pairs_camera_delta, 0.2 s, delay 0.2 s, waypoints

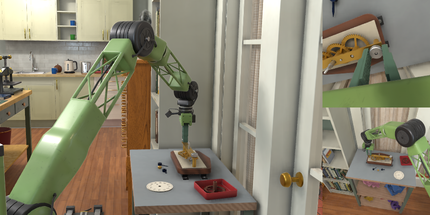R 110 159 1715, -1 99 16, -4 -16 99, 25. Base. Camera 526, 1 -99 -16

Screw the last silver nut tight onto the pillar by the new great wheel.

position x=-2 y=+0 z=+0 rotation rx=-0.3 ry=+19.2 rz=+3.2 grip=-14 | base forward=+0 left=+0 turn_left=+0.0
